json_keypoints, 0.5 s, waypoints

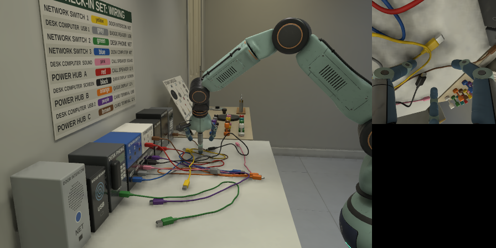R 518 -261 38, 5 -46 -89, 11 -88 46, 79, tips 0 -48 147, 41 24 146, -41 24 147. Base. Camera 354 903 381, 18 -96 -22, -98 -19 -1
{"arm": {"points": [511.6, -205.5, 144.5, 512.3, -217.2, 15.1, 523.4, -304.6, 61.3], "thumb": [0.0, -47.6, 146.8], "index": [41.3, 24.2, 146.3], "middle": [-41.2, 23.8, 146.7]}, "base": [0.0, 0.0, 0.000]}

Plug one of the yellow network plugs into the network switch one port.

{"arm": {"points": [518.3, -218.6, 142.0, 519.3, -231.5, 12.8, 530.3, -318.5, 59.9], "thumb": [0.0, -47.0, 147.3], "index": [41.6, 24.4, 146.3], "middle": [-41.3, 24.5, 146.7]}, "base": [-0.2, -0.3, 0.000]}
